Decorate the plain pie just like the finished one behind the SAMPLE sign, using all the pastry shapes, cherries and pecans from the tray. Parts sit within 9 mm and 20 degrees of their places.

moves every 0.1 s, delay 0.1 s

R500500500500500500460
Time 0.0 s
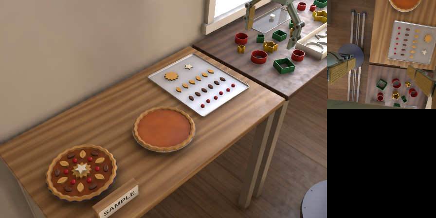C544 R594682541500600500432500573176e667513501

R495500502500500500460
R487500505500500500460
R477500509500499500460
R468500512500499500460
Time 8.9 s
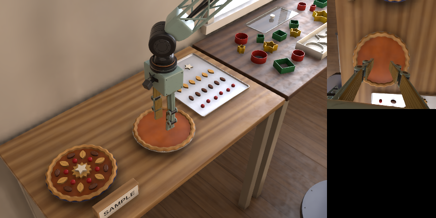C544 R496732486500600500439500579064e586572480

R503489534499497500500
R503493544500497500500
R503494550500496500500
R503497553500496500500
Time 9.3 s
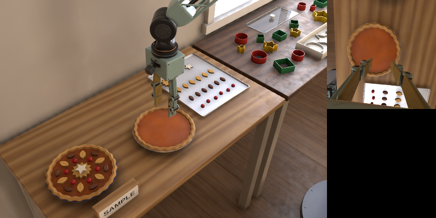C544 R497728503500600500435500576071e588570490

R504499554500497500500
R504500554501497500500
R504500554501496500500
R504501554501496500500
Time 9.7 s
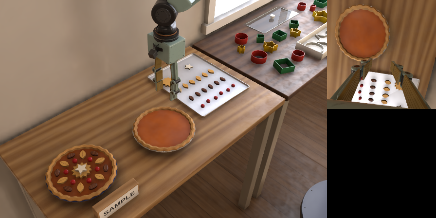C544 R498728525500600499431501572071e590572504

R504502553501497500500
R503503553501497500500
R503506553502496500500
R503512550502496500500
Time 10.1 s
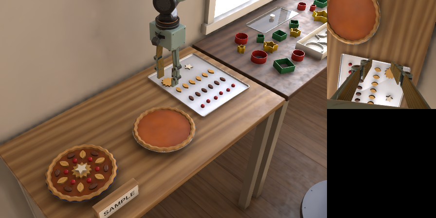C544 R499729548500600499427501568071e590577517

R503516544501497501500
R502521533501497501500
R501522522
R501518510502498500500
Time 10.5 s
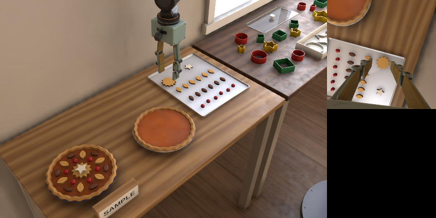C544 R500737562500600498424501565071e589585526

R501512504
R500505500
R499502499501500501500
hold
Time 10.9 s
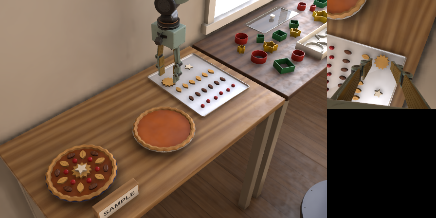C544 R500740563500600500423500564071e588586527

hold
R501508500500499500500
R501515500
R501518501
